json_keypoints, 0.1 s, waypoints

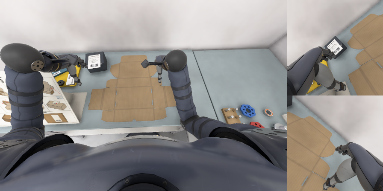R 473 -97 965, 4 2 -100, 100 5 4, 96, tips 15 -12 123, 21 106 124, 4 106 125, -13 107 122, -28 104 102. L 427 283 1025, 0 0 -100, -100 0 0, 87, tips 15 5 124, 21 -97 125, 4 -99 125, -13 -99 122, -28 -99 105. Base. Head -2 64. Camera 112 -1 1411, 44 -2 -90, -4 -100 0
{"right": {"points": [468.2, -98.7, 1084.5, 414.7, -99.7, 962.4, 530.4, -93.7, 966.7], "thumb": [15.0, -12.0, 123.1], "index": [21.1, 105.6, 124.2], "middle": [4.0, 106.3, 125.3], "ring": [-12.5, 106.7, 121.6], "little": [-28.1, 104.4, 102.2]}, "left": {"points": [427.0, 282.7, 1144.7, 373.3, 282.7, 1024.7, 480.6, 282.6, 1024.7], "thumb": [15.2, 4.5, 124.2], "index": [21.0, -97.0, 125.4], "middle": [4.0, -98.6, 125.3], "ring": [-12.5, -99.0, 121.6], "little": [-28.3, -98.9, 105.2]}, "base": [0.0, 0.0, 0.000], "head": [-0.042, 1.118]}

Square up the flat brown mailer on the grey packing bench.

{"right": {"points": [471.7, -131.5, 1072.7, 433.9, -131.8, 944.9, 545.2, -105.8, 964.6]}, "left": {"points": [438.7, 255.4, 1128.6, 395.8, 255.4, 1008.6, 481.6, 255.4, 1008.6], "thumb": [15.2, -8.5, 124.2], "index": [21.0, -85.0, 125.4], "middle": [4.0, -86.6, 125.3], "ring": [-12.5, -87.0, 121.6], "little": [-27.3, -88.9, 109.3]}}
